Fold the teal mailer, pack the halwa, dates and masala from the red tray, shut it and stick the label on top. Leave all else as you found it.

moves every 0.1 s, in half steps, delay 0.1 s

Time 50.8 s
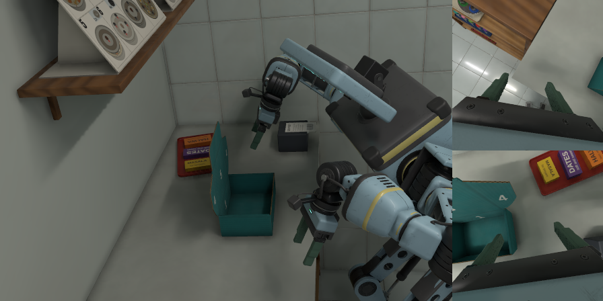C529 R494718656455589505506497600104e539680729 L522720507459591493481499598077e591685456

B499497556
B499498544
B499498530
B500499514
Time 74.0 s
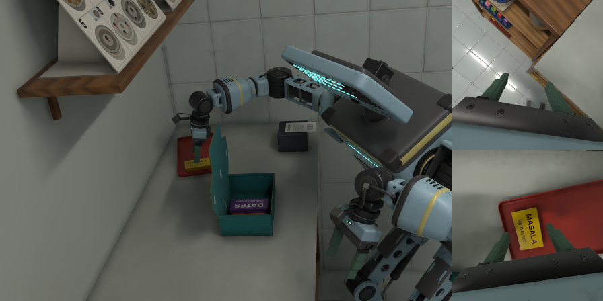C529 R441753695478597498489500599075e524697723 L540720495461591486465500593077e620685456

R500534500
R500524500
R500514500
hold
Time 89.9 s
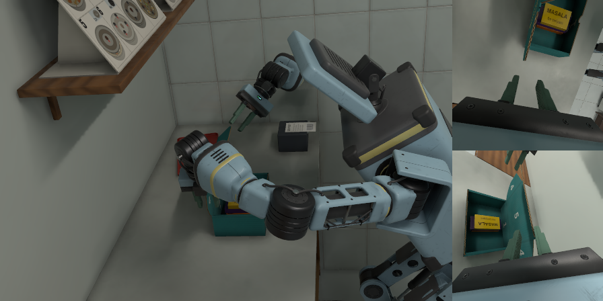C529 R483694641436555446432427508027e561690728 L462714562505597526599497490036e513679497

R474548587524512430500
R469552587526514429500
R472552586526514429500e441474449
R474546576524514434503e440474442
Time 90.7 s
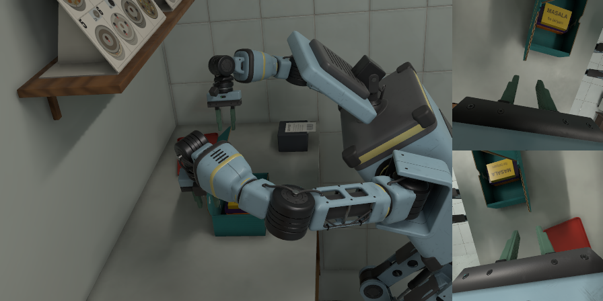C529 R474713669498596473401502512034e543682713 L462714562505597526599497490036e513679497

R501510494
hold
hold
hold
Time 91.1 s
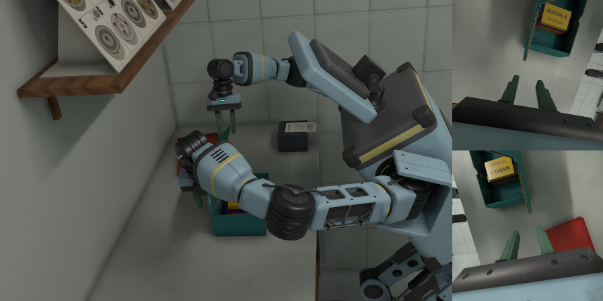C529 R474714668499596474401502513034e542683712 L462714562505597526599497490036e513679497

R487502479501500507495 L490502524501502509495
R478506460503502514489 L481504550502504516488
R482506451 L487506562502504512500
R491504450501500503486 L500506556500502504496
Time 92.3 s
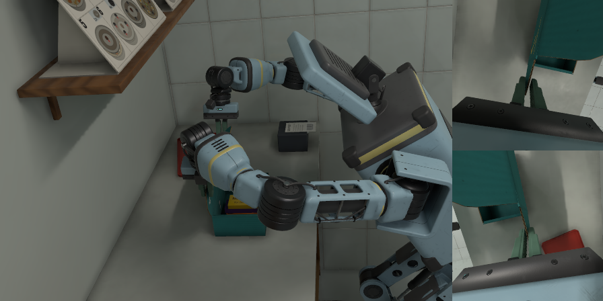C529 R470716655492597475401495513003e538682706 L460715577499597526599505487004e509679506

hold
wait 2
R513500495497534501500 L513500501502466501500e510486481
R524502491496566500500 L526500505504434500500e519478465
R530502485496580500500 L534502508504420500500
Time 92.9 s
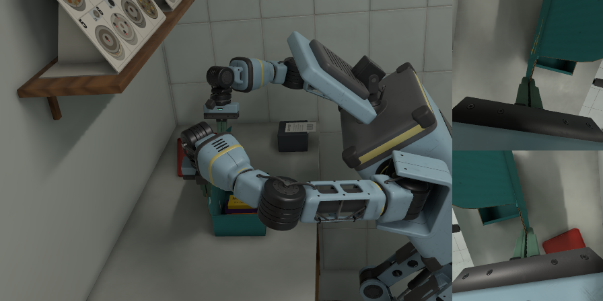C529 R470716655490596476403495523002e539682708 L461716577497596526600504497002e510678505

R528502481496582498500 L532500512504420500500
R525502478496580498500 L528500516504420500500
R522502475496580498500e504474495 L526500520504420500500e509466510
R516502472496580498500 L525500524504420500500
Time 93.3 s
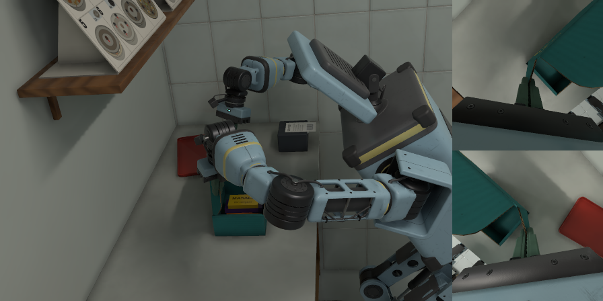C529 R476716652476596483432496573002e544679712 L467716579482596522585504553002e513674500

R513502471496580498500 L521500527504420500500
R509500469496580498500 L516500529504420500500
R505502467496580498500e478470456 L511500531504420502500e496466555
R501500468496580498500e475470448 L506500531504420502500e496468559
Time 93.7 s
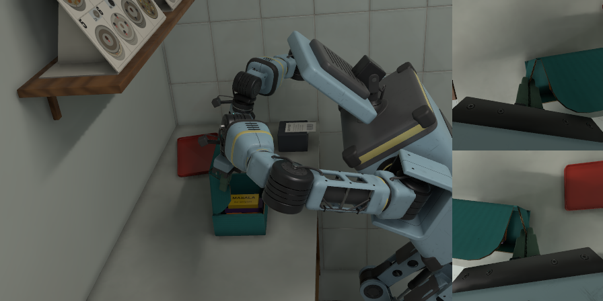C529 R479716646470595497485499599002e542674708 L472716584472595511540501592002e513667506

R496500470496578498500e472476444 L502500531504422502500e496474566
R494502473501566498500e473480445 L501500529498432499500e495480567
R499506476506546496500 L505504524494452498500e496484561
R507510490509502495500 L508508508491496496500e497496527
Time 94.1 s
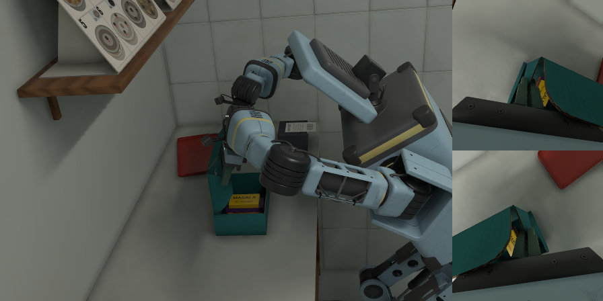C529 R477715641469595508541506591005e537668698 L471715590468595501484494599004e513662517

R509512504509460493500 L509510493487538494500e499506491
R511512515510440491500 L508510482487560494500e499514471
R509510519508440492517 L505510478490560493517
R507510514505462493500 L503508484493538495500
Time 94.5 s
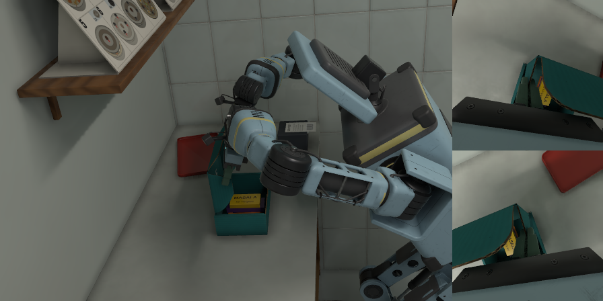C529 R479715642467594504514501599002e540671704 L472715587467594505512499599002e513664511

hold
hold
R500496500499500497500 L500496500499500497500
R501472503499494497500 L501470498499506497500
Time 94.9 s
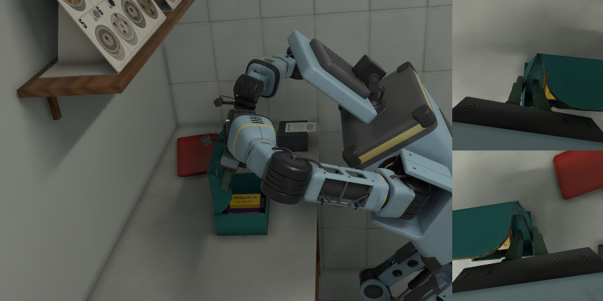C529 R480716643469595502503499600020e540671705 L472716586469595507523501597020e513665510

R501446507499490497500 L501444494502510496500
R500444520487500490503 L495446481512500488500
R495462533471512481505 L486464468523488473505
R486484544458522471500 L474484459532478461500
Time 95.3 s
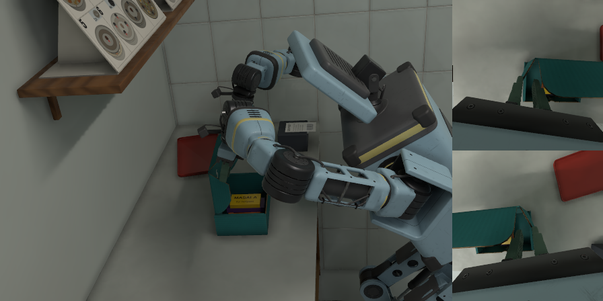C529 R480707645472596497500503600021e542670706 L472707584474596511526496597020e514664508

R480494548453530467515e511530526 L470496459537470459515e499536461
R474500541463538475500e507520518 L464502467529462467500e504526471
R468504530477544488520 L461502479519456480520
R462508518489548495500 L459506493509452493500
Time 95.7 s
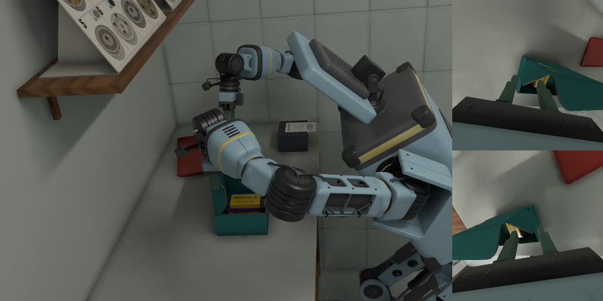C529 R476705655488595471525531592040e544675711 L466705576496595531500469595040e514670500

R460512507496550498517 L461512505503450499517
R472516479500534500500 L477518527500466500500
R484520456502516501503 L496522546500484500503
R495520456502506501500 L506520542499494502500
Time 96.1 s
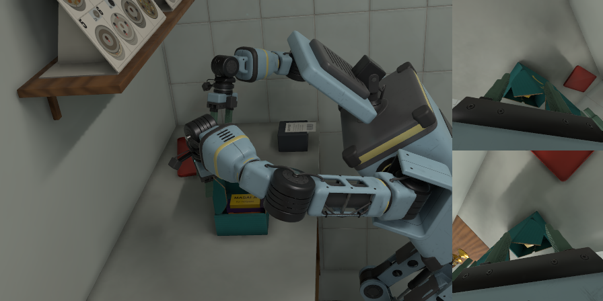C529 R468708654481594471554535577074e541676708 L459708579489594533468466588074e512671504

R500514470 L507512529e498492514
R502506486 L504504515
hold
Re503490499
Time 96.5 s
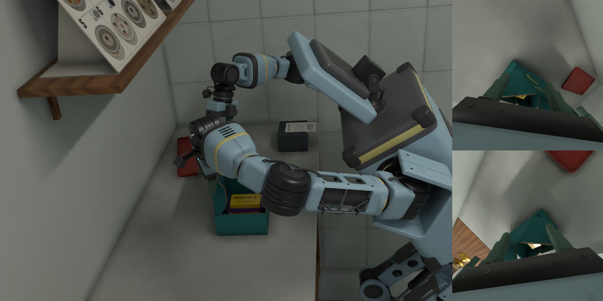C529 R468711649480594472555534576074e540676707 L460710584488594532467466588074e512670506

hold
hold
R504500476500498500496 L513500521500496500497
R507500453500498500480 L524502541500494500482
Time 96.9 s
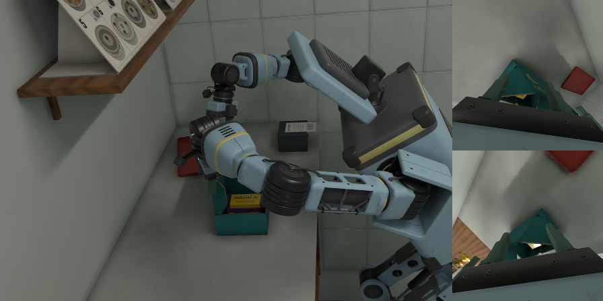C529 R468711648480594472555534576074e540675706 L460710585487594532466466588074e512670507

R504504450500498500500 L521504548500496500500
R505508459500496500500 L516506544500500500497
R523512471500488500500 L529510530501508498500
R547516481498482499500 L547516512501516498500
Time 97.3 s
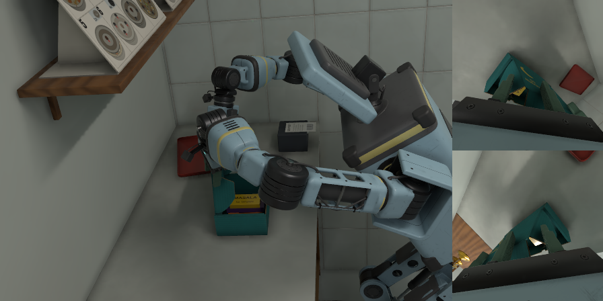C529 R469711639481594472552534578054e537675703 L465711594487594531465466587055e511669511

R557522489498484499500 L556522500502514501500e508502471
R556528491498490499500 L559528499502512501500e509502469
R553536494 L555534498e507504473
R548544494500498500500 L549540497
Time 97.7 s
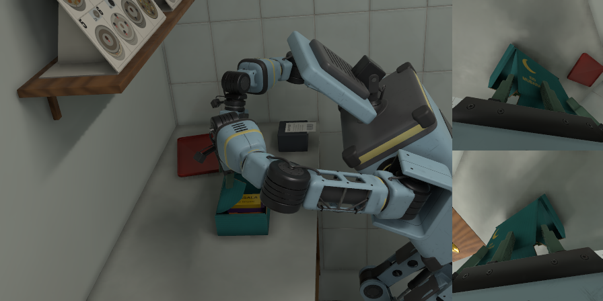C529 R481716637484594470545534583054e541678709 L476716594490594532474466590055e512670505

R541548496 L543546497
R537552496 L538552497
R530556496e509516515 L531556498
R522552499501496498520 L523552497501502498518
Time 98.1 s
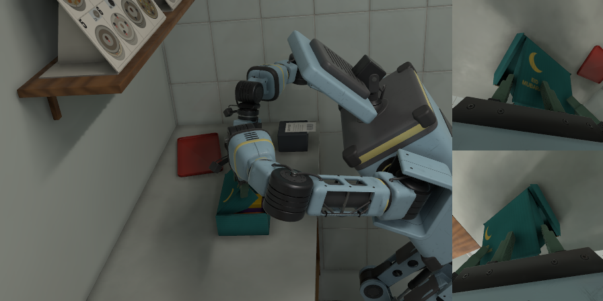C529 R489726636483594470544534583054e544682713 L485726593490594532474466590055e513673502

R515522506508480492500 L504522491
R507492514514462487526 L482488486500504500523
R503470508514442488500 L464468493498518499500
R504462495511426494503e471488461 L451466507494534499510
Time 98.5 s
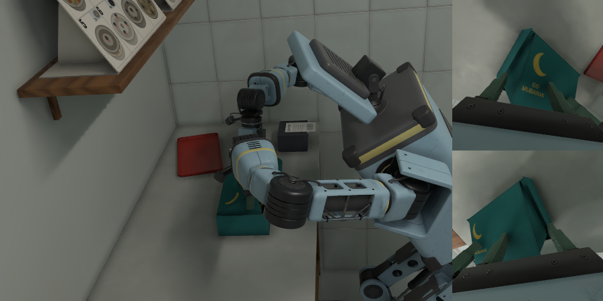C529 R492730637492596473533528590083e542682712 L485729591491594533475466591086e513675500

R504458486509414499500e471484457 L441472527490548498500
R504458480506410502504e470482452 L434482542489552500500
R504468476499408502500e471492455 L431508560494534499500
R505478474493408501504e473504460 L429534574497512501500
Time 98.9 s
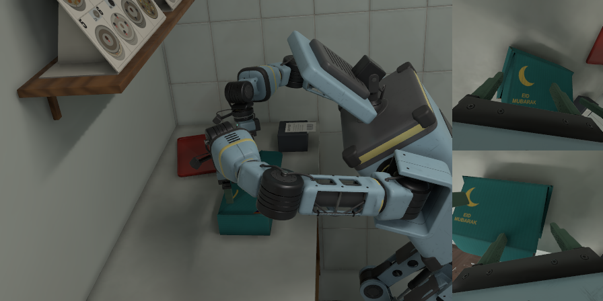C529 R492721635508598480476521595090e536679703 L473723596502596529505471596096e508676513

R504492471487408501500e476516466 L433554580
R504502469480410500503e474524465 L443566573
R504504469478414499500e476526466 L465574550
R506504472481420498500e478522465 L488578528
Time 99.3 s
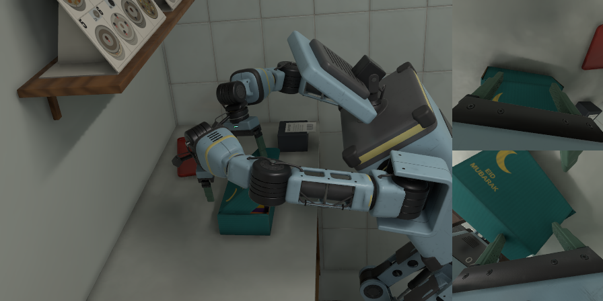C529 R493719628522596481418529549097e529683693 L458735613504596527510472596096e504686539

R505504478487440501500 L497560512
R504504486491462501500 L501540507
R502502494496482500500 L500518504
R500502500498494499500
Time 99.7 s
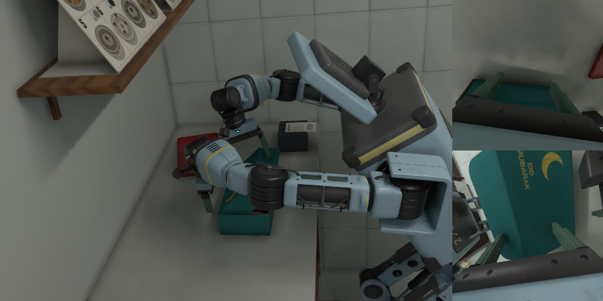C529 R494719624530594483406532511097e527686689 L458746616503596527510473596096e503691541

hold
hold
R513518495502506525500 L515502500500504500500
R526534489506510546495 L530504502500506500500
